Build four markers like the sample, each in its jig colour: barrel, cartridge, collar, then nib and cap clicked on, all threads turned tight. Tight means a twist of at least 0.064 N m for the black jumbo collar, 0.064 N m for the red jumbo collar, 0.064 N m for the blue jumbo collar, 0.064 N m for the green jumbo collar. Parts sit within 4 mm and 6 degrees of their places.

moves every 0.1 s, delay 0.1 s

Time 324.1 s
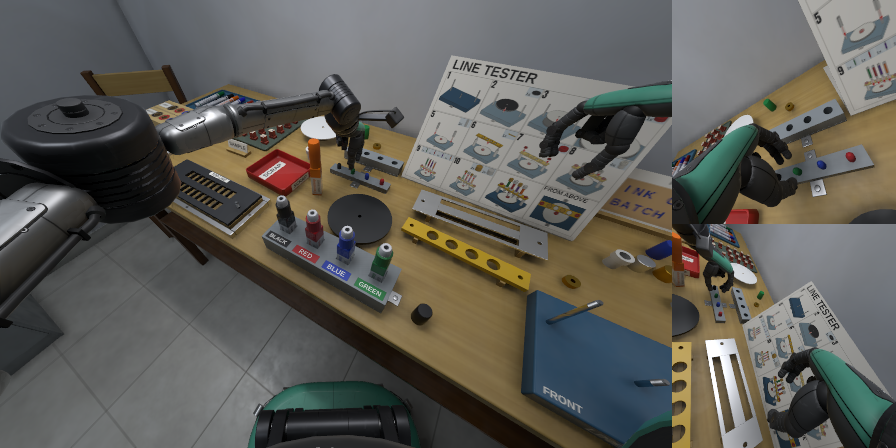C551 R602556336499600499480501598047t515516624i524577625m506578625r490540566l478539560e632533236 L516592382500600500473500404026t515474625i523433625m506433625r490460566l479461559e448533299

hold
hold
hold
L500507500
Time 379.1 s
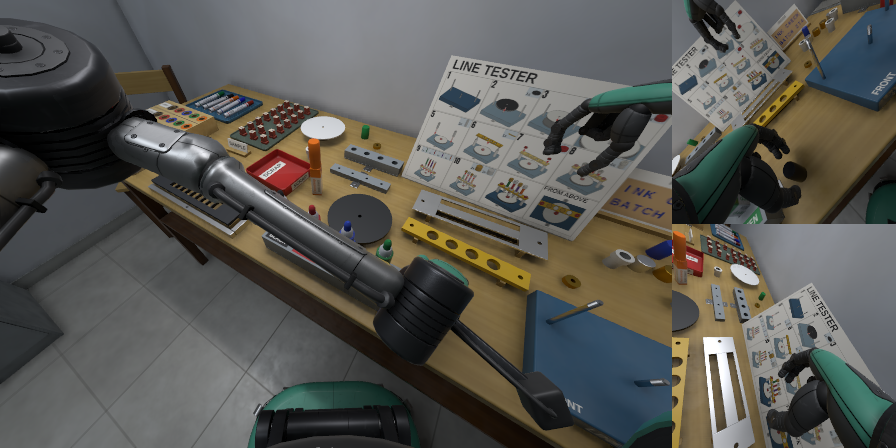C551 R604556337500600500477500597047t515516624i524578625m507578626r490541566l479539559e632532236 L542595283500600500429500430047t515485624i523423625m506422625r490460566l479461559e447521298

L500510500
L500505500
hold
hold
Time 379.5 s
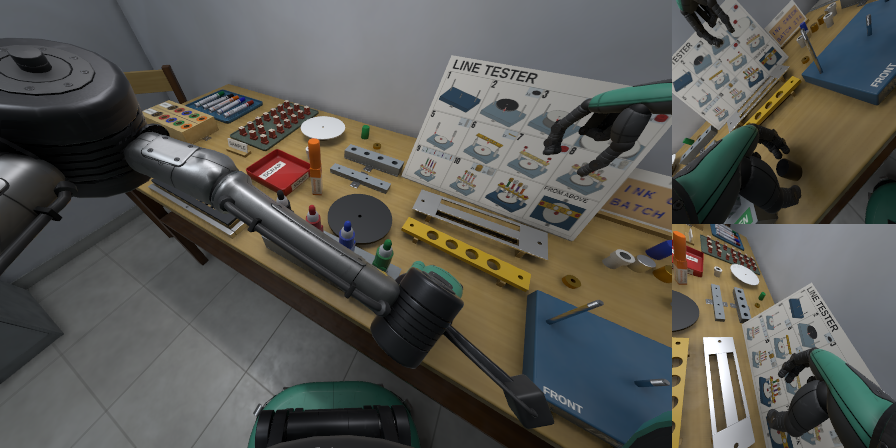C551 R604556337500600500477500597047t515516624i524578625m507578626r490541566l479539559e632532236 L542599283500600500428500430047t515485624i523423625m506422625r490460566l479461559e448524298

hold
Lt500494500i500505500m500506500
Lt500489500i500510500m500511500
Lt500488500i500511500m500512500
Lm500504500
Lt500490497i500504499m500505498r500500499l500500499
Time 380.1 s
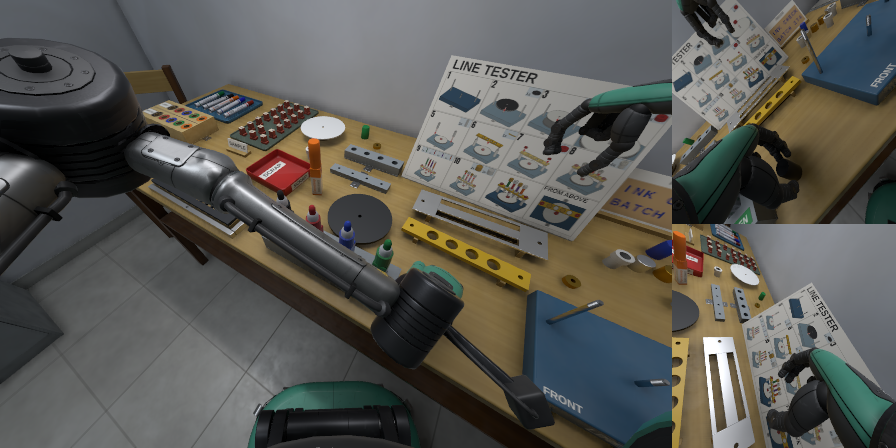C551 R604556337500600500477500597047t515516624i524578625m507578626r490541566l479539559e632532236 L542599283500600500428500430030t516476625i524431625m506432625r490460566l479461559e448524298

Lt499500500i500501500m500502500r500501500l500500501
Lt500497500i500501500m500502500
Lt501482495i499510498m500509497r500500498l500500499
Lt503469488i498514496m499514494r500500497l501500497
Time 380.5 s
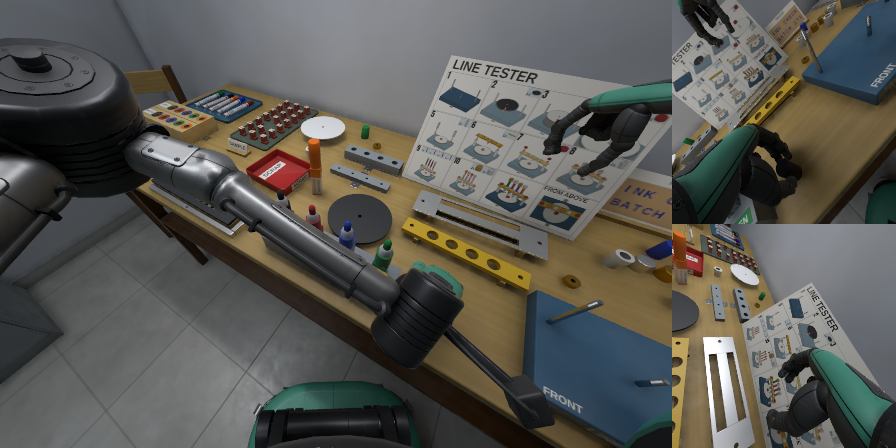C551 R604556337500600500477500597047t515516624i524578625m507578626r490541566l479539559e632532236 L542599283500600500428500430023t515472624i524434625m506434625r490460566l479461560e448524298

Lt502477491i499511496m500511495
Lt502477491i498511496m500512495r500500497l501499497
Lt502479492r500500497
L500496500t502480493m499511496l500500498
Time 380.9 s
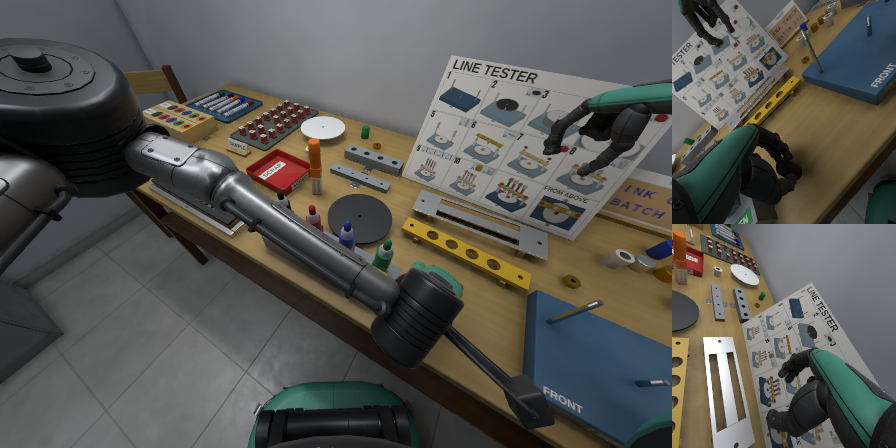C551 R604556337500600500477500597047t515516624i524578625m507578626r490541566l479539559e632532236 L542599283500600500428500430018t516468623i524436625m506435625r490460563l479461557e448524298

L499487500i498510497r500500497l500500498
L498476501t502481493l500500498e494483498
L495465503500502500500i499510497m500510496r500499497l500499498
L491457506500503500500t501481493l500499498
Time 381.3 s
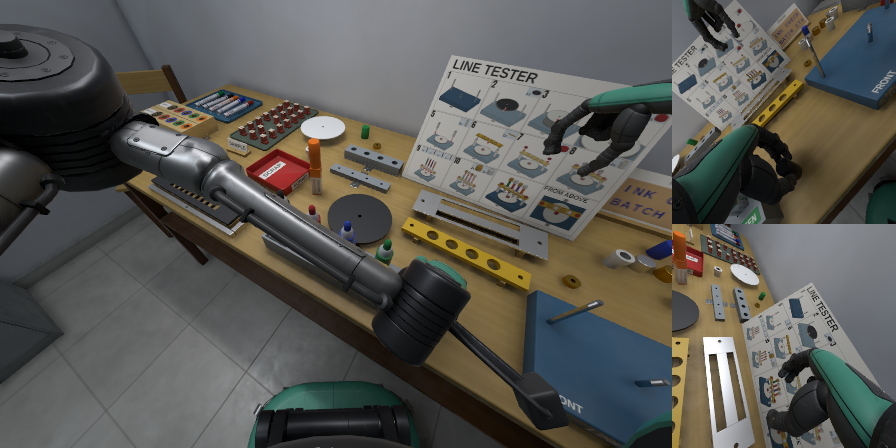C551 R604556337500600500477500597047t515516624i524578625m507578626r490541566l479539559e632532236 L542593283500600500429500430019t516469624i523436625m505435625r490460559l479460554e447521298

L487453508500503501500t501480493i499511497l500499498
L485452509500504501500t501477491i498512496m500512495r499499499
L484452511500504500500l500499499e470479489
L479456514500504500500t501478491m500511495r500499499l500499499
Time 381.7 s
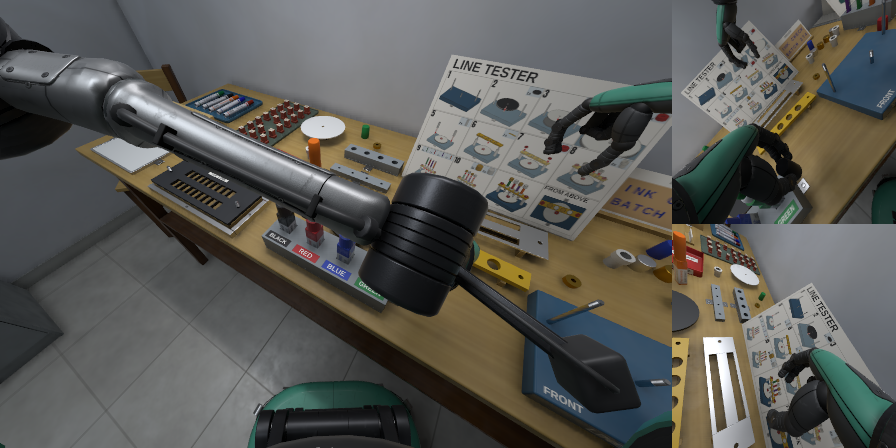C551 R604556337500600500477500597047t515516624i524578625m507578626r490541566l479539559e632532236 L538576286500600500426500433018t516469624i524436625m506435625r490460558l478459552e436511295

L472462518500505500500r500499499
L465473523499505500500
L460485527499504500500
L458494529500504500500r500498499
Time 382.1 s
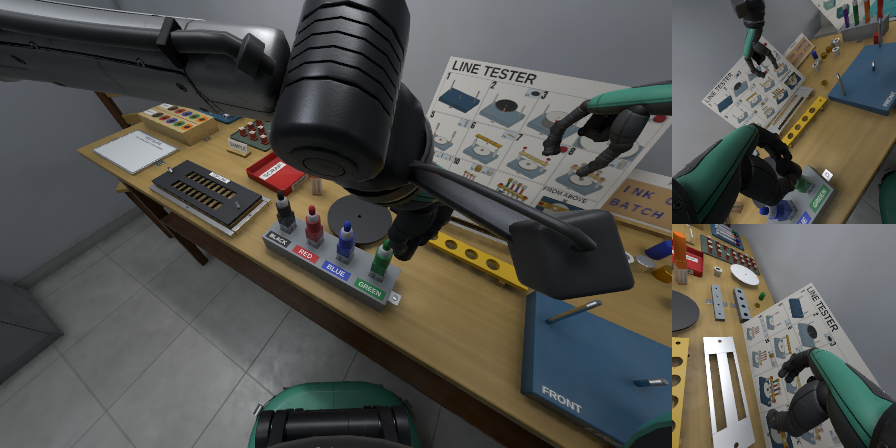C551 R604556337500600500477500597047t515516624i524578625m507578626r490541566l479539559e632532236 L525558294500600500421500439018t516469623i523436625m506435625r490458556l478458551e419509289

L457498529500504500500e461515479
L457499529500504501500e463513477
L457500530500504501500e469514478
L457500529500504500500e473514478
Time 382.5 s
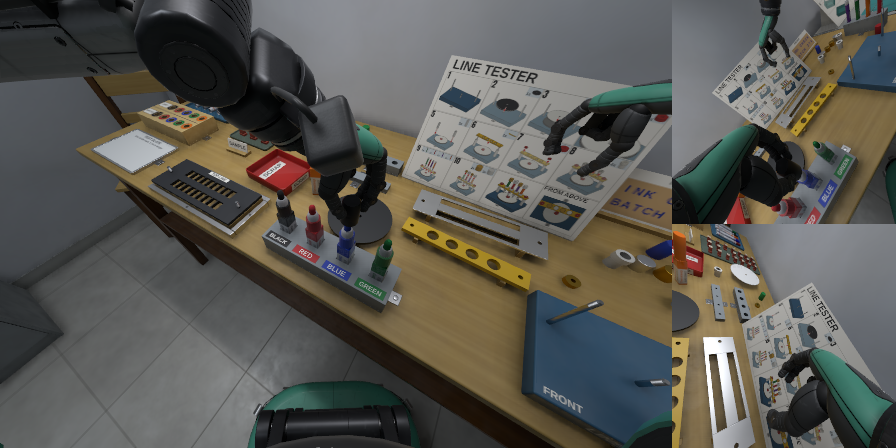C551 R604556337500600500477500597047t515516624i524578625m507578626r490541566l479539559e632532236 L506556307500600500418500443018t516469623i523436625m506435625r490457556l478458551e402515279

R500501500 L457501529500504500500e476514479
L459500529500504500500
L463501526500504501500
L471502520500503501500
